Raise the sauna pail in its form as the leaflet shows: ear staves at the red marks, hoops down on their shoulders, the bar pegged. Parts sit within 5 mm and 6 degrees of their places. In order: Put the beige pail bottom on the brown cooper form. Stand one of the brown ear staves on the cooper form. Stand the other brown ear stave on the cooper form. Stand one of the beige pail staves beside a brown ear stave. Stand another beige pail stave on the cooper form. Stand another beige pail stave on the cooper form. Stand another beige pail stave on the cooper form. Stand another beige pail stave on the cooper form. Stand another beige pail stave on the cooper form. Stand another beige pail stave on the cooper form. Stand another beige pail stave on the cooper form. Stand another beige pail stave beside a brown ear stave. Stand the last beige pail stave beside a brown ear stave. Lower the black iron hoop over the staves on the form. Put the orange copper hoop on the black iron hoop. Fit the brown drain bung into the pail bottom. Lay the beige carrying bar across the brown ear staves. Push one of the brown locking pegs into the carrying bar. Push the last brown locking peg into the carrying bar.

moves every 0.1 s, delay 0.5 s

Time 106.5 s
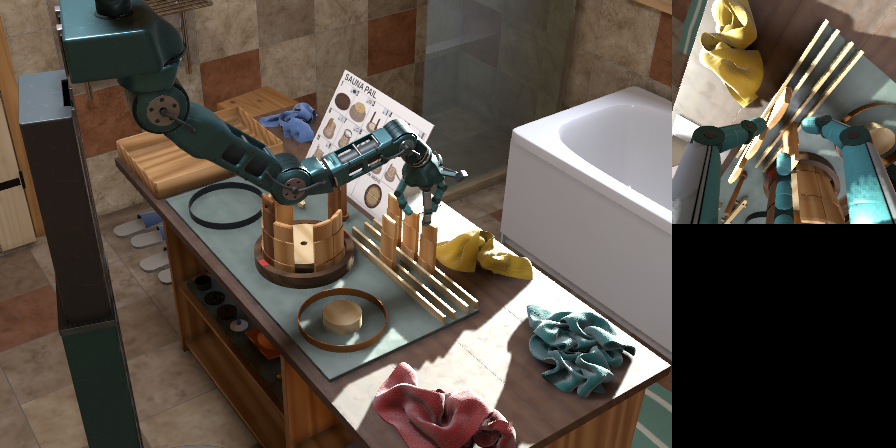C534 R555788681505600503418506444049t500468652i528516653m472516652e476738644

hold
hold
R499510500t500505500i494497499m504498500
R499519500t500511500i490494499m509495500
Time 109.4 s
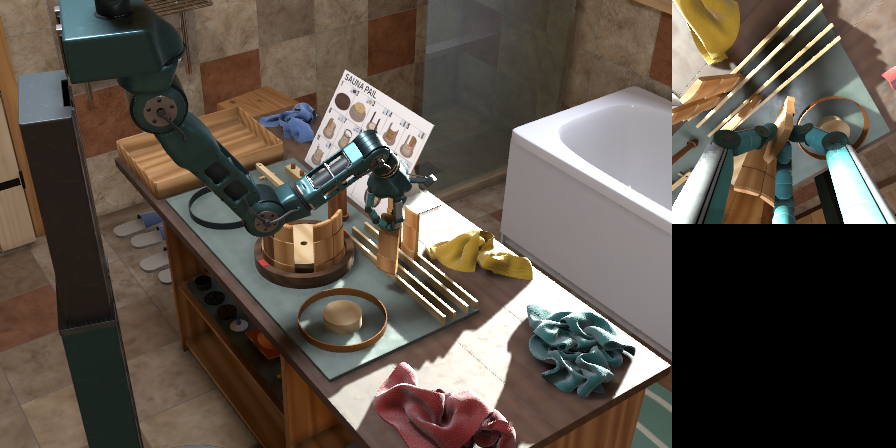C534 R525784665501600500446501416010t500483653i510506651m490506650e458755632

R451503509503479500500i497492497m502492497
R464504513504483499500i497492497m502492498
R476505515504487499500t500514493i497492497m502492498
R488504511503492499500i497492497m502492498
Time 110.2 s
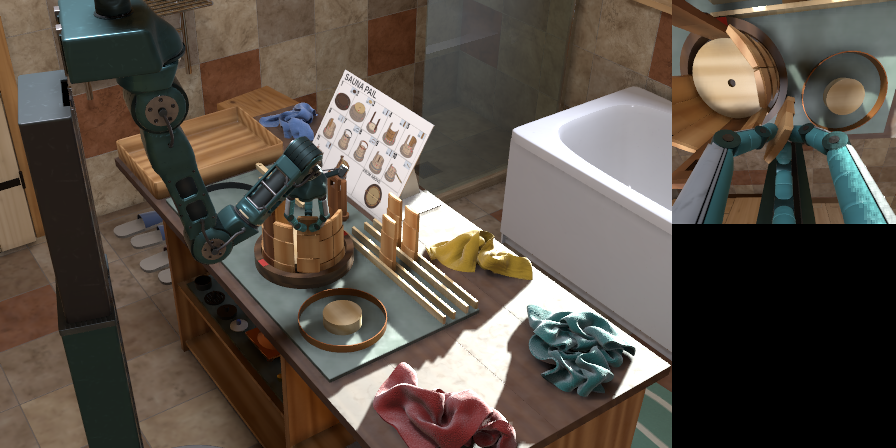C534 R483785668500600505501505400011t500483653i510506651m490506651e433765626

Ri498492498m501492498
R500500501i498492498m501492498
R501502505500499500500i498492497m502492498
R501505509499498500500i498492497m502492498
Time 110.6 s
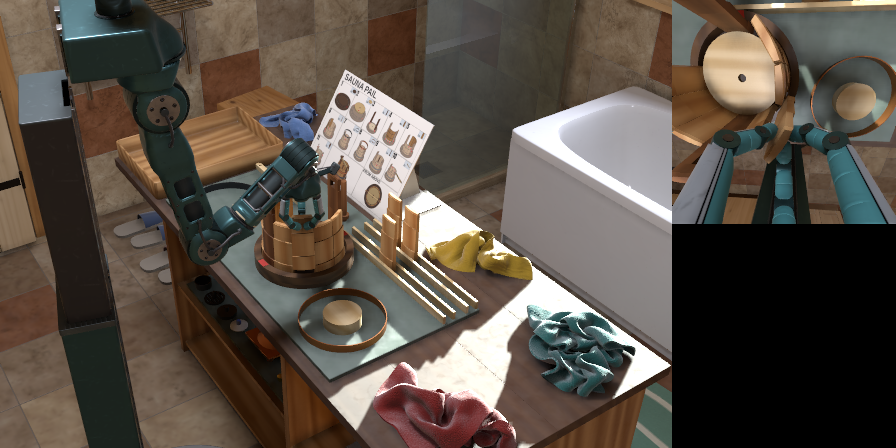C534 R482785669500600507504507400011t500483652i510506650m490506650e432765626

R501507509i498492497m502492498
R500508507i498492497m502492497
R500508505i498492497m502492497
R500508502i498492497m502492497
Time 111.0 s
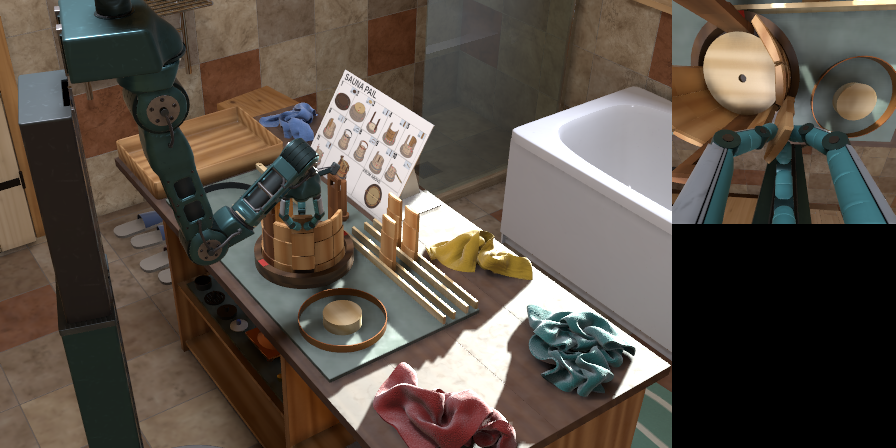C534 R482786670500600507505507400011t500483652i510506651m490506651e432765626

R500508501i498492498m501492498
R500509500i498492498m501492498
R500511501i498492498m501492498
R500512501i498492497m502492497
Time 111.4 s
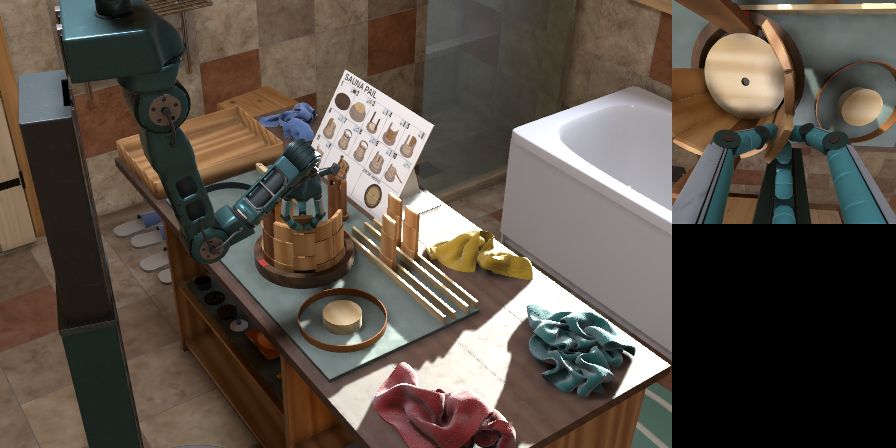C534 R482789673499600506506506400011t500483652i510506651m490506651e432765626

R499510501i498492497m502492497
R500506500i498492497m502492497
R500503500i498492498m501492498
Ri498492498m501492498
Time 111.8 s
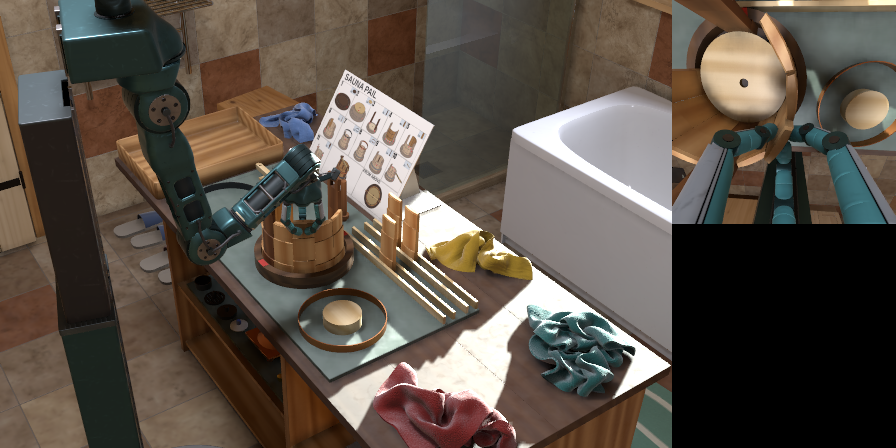C534 R482793674499600506506506400011t500483652i510506651m490506651e430765626

Ri498492498m501492498
Ri498492498m501492498
Rt500511495i498495498m502495498
Rt500504498i500498499m500498499
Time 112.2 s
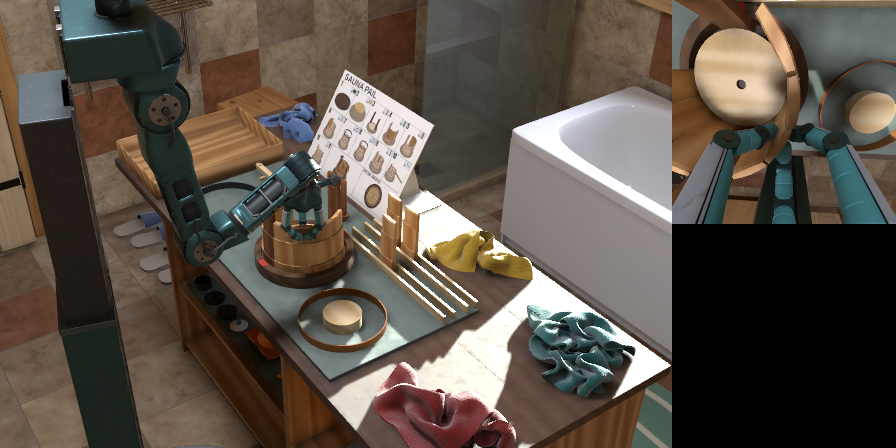C534 R482796674500600506506506400011t500483652i510506651m490506650e429765625

Rt500499500i501500500m499500500
Rt500499500i501501500m499501500
R500499500t500499499i502501500m498501500
R500490500t500498499i503502500m497502500
R501479500t500495500i507504501m494504501
R504473501t500489500i512507501m489507501
R509473502t500489500i513508501m487508501
R522478506499500501500i510506501m490506501
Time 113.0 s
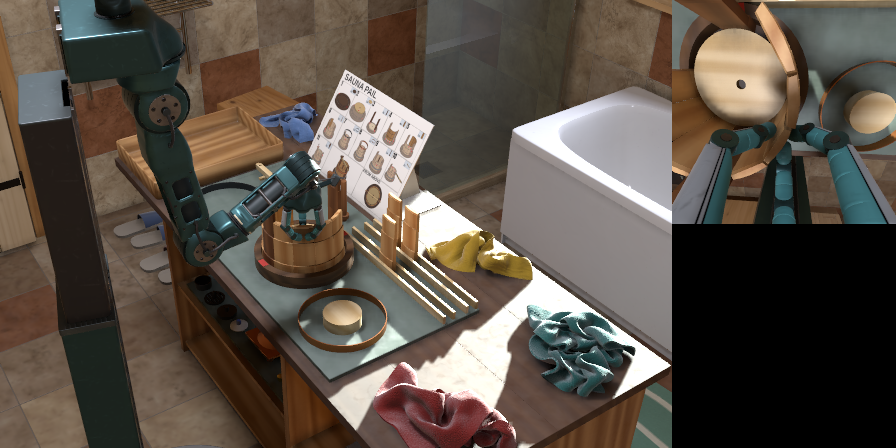C534 R482796674499600506506506400014t500480653i511507651m488507650e429765625

R535485509498500502500
R549492513496500503500
R560497516496500503500
R564500517496500503500
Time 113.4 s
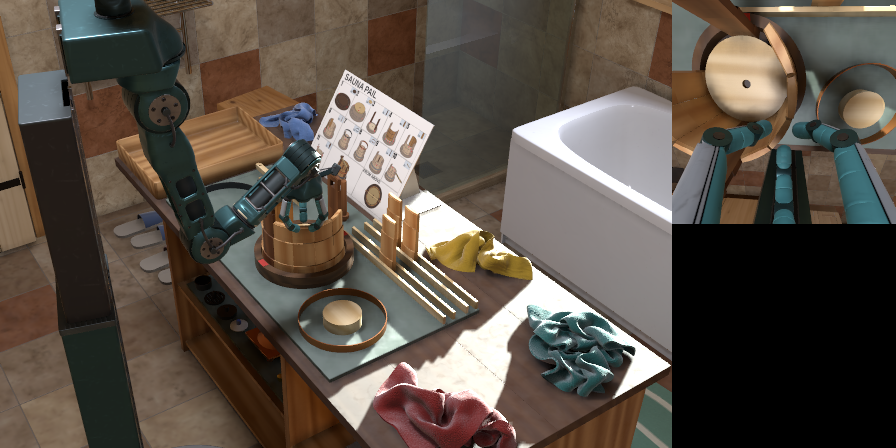C534 R483786674500600506506506400037t500471652i522513652m478513651e434764628

R564503516496500502500
R560506515497500501500
R553509513498501500500
R540512510498501499500
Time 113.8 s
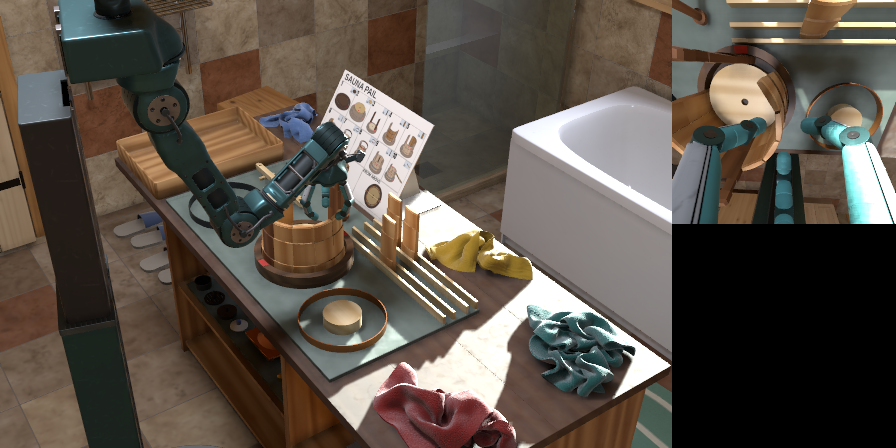C534 R502782680496600502506502400047t500468652i527516652m473516652e454757636

R527514506499501499500
R514513503
R506508501
R501504500500500499500
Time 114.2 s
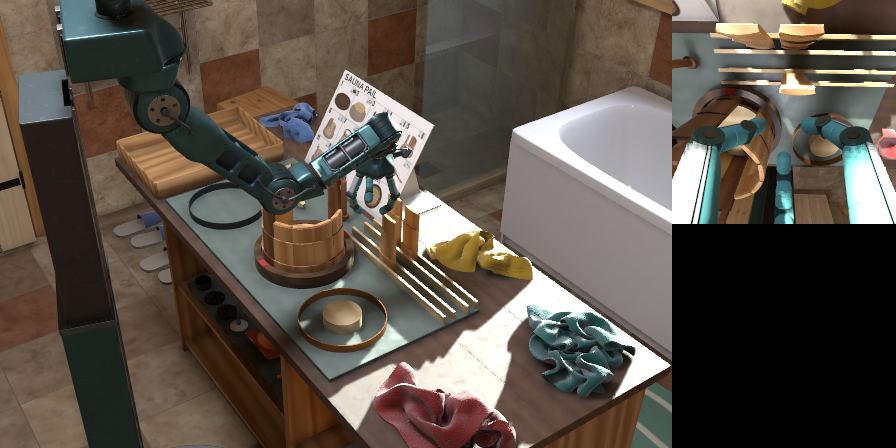C534 R527784686492600496506497400047t500468652i527516652m473516652e474741644

R500501500
hold
hold
hold
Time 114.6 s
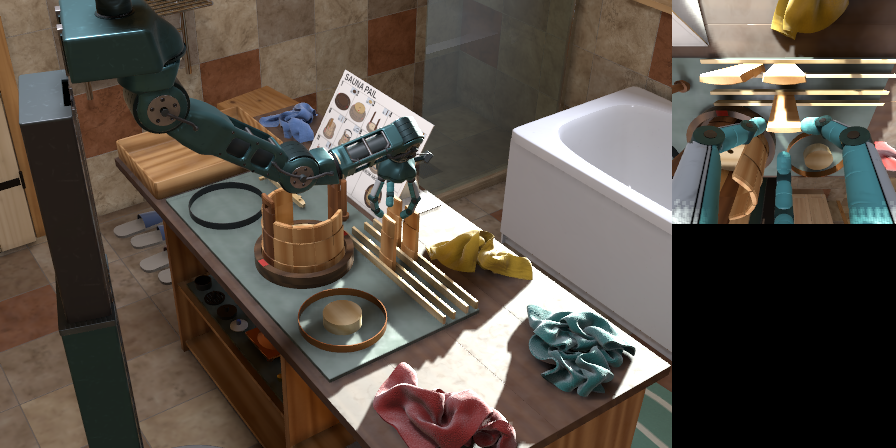C534 R535789688492600495505496400047t500468652i527516652m473516652e479734646

hold
R499510500t500505500i495497500m504498500
R499520500t500511500i491495500m509495500
R499524500t500511500i490494500m509495500
R500520500t500512500i490494500m510494500
R500512500t500501500i498499500m501499500
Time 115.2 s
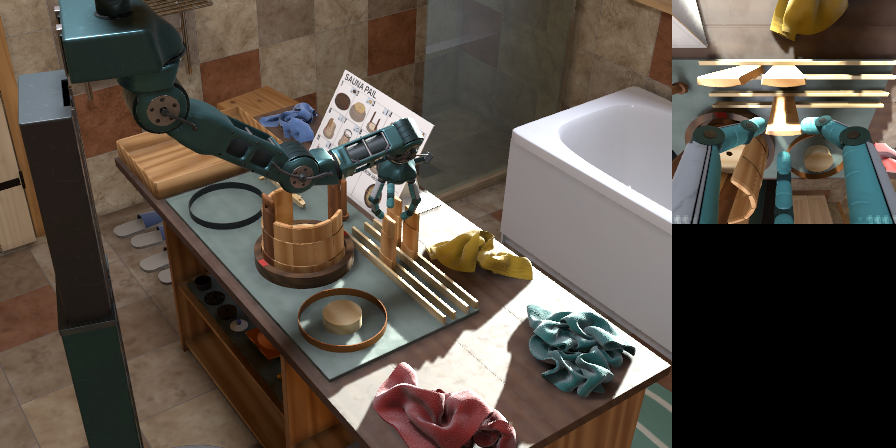C534 R535789688493600495505496400047t500468652i527516652m473516652e479734647

Rt500505498i494496497m506497497
Rt500504500i496498500m503498500
Rt500504501
Rt500501501i501501501m499501501
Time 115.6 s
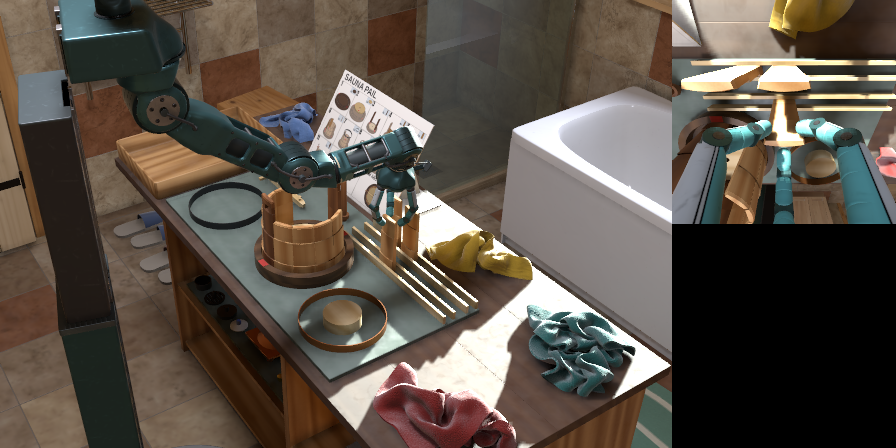C534 R534797688492600495505496400028t500478652i519511653m481511652e479734647

Rt500502498i496498497m504498497
Rt500506496i491495494m510494494
R500499500t500508495i488493493m513492493
R500489500
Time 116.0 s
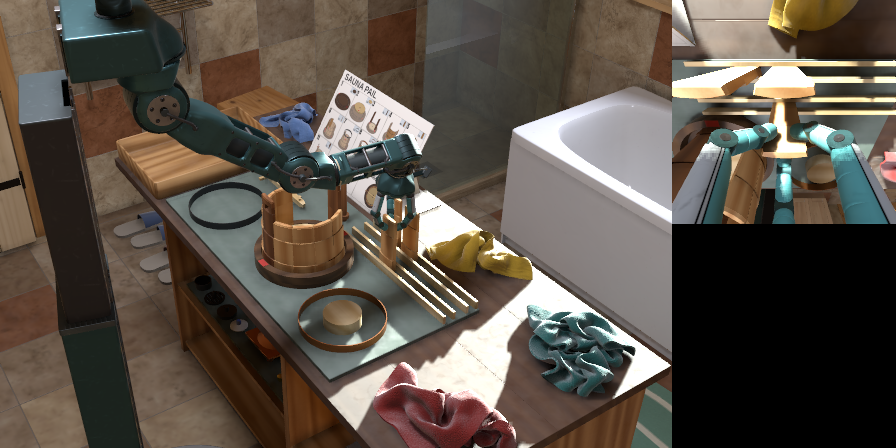C534 R534799688493600495505496400017t500484652i514508652m484509652e479734647

R499479500500499499500i492495495
R496472502497495495500
R490470505494489491500
R483470508491482486500i493496496
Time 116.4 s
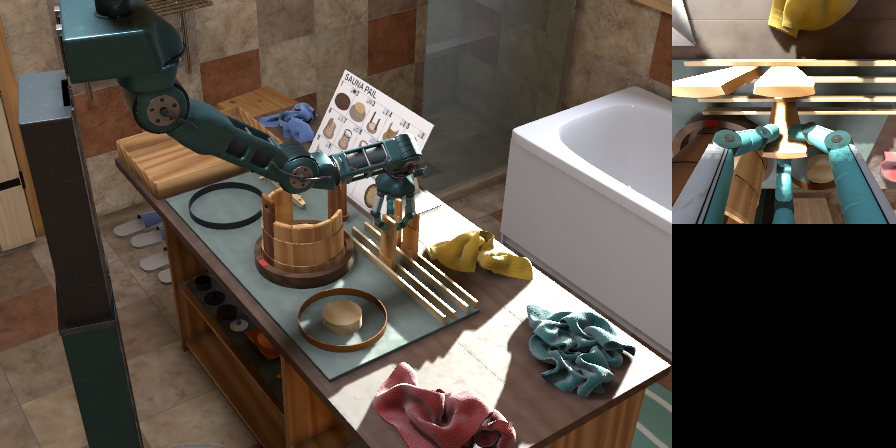C534 R534799688493600495505496400013t500486651i511506650m484509652e479734647

R476472510488476482500
R473475511487474479500
R472476511488474478500
R473478511488473478500
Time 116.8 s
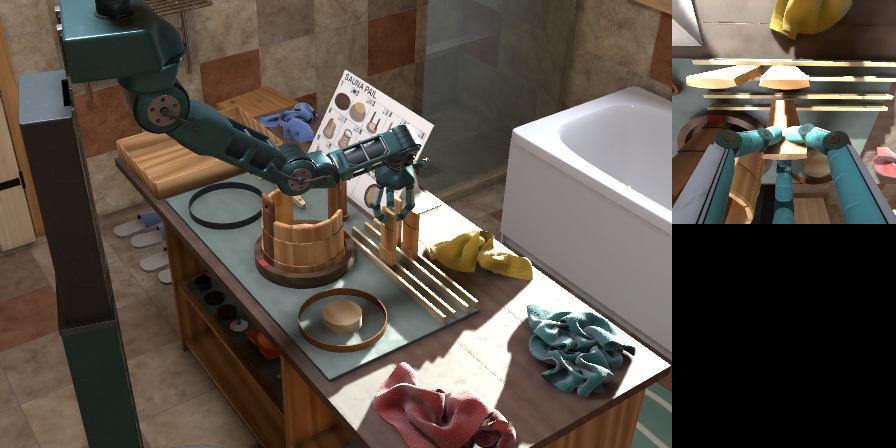C534 R534790688498600493509493401011t500489649i509505649m484509652e476737648

R474480512488473478500
R477483513489472479500
R479486514490472480500
R481489515490471481500
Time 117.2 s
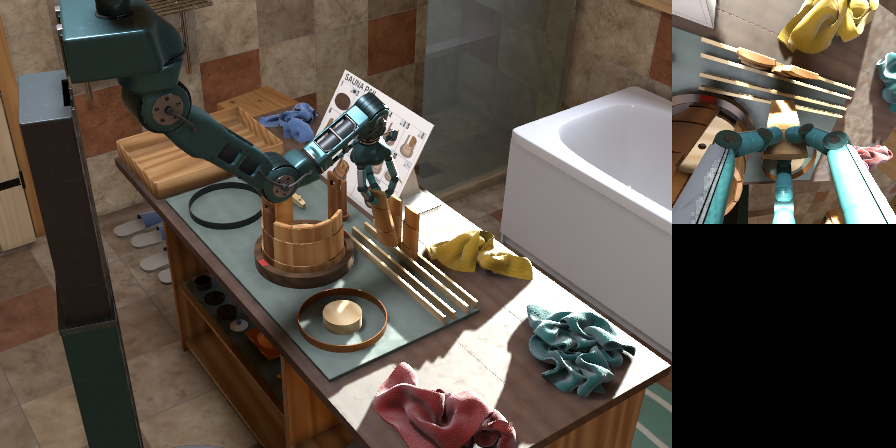C534 R525778692530594482537471412010t500489649i509505649m484509652e462746652

R483491516489470482500
R484492516488469484500
R485494517487469485500
R486496517487469486500
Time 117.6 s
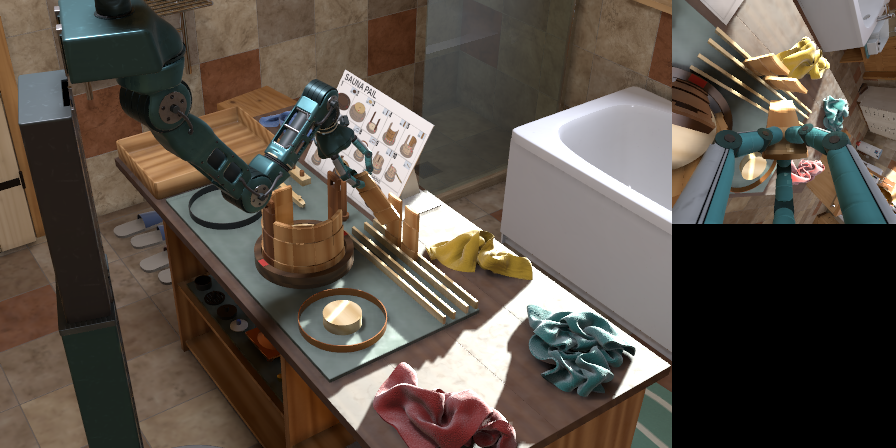C534 R515770697564576488554444437010t500489649i509505649m484509652e448753653

R486497517486469487500
R486498517485468488500
R485499517485468489500
R485501516484468490500
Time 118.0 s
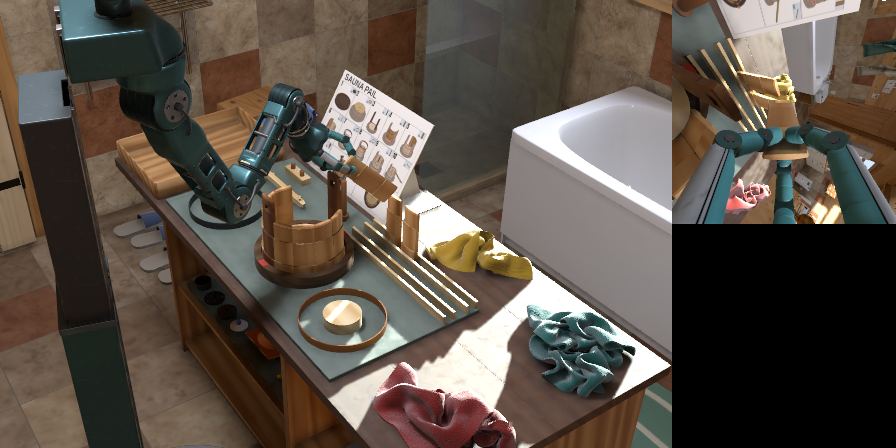C534 R508765704582557510557423473010t500489649i509505649m484509652e439758650

R485503516484469490500
R485504515483469490500
R485505515483469491500
R486506513482468492500
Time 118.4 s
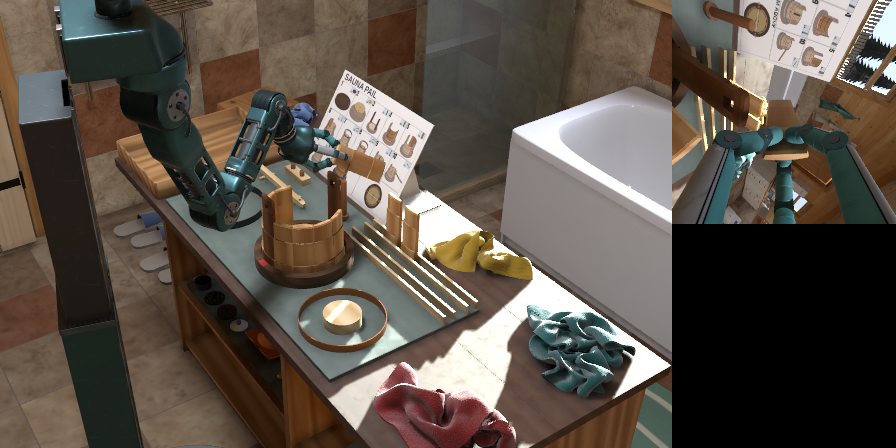C534 R502764712580546538544411515010t500489649i509505649m484509652e435760647

R486508512481469493500
R486510510480470493500
R486511509479470494500
R488512508478470495500
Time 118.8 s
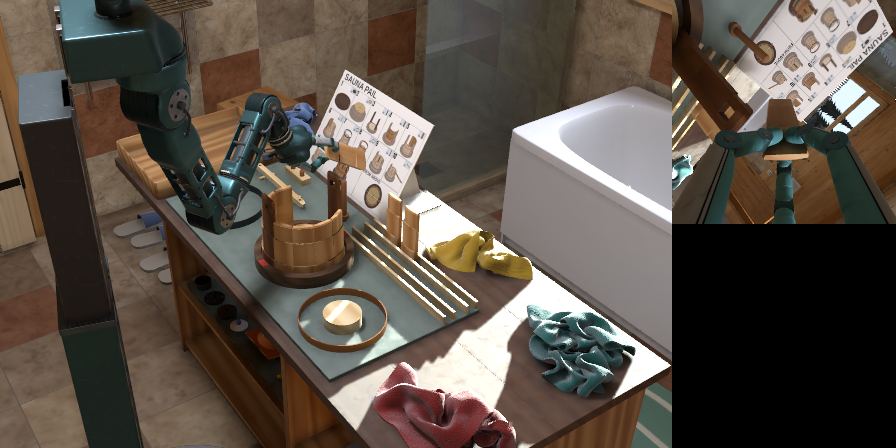C534 R495766719564547560516415550010t500489649i509505649m484509652e434760646

R489513507477471496500
R489514505476472497500
R490514503475473497500
R492514501475474498500
